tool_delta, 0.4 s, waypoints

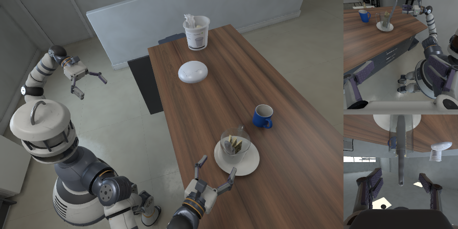R 53 594 224, 56 22 80, -82 0 57, 90. L -438 496 577, 62 58 -53, -50 -23 -83, 120. Camera 826, -14 78 61, 98 17 0

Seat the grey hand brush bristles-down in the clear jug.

done
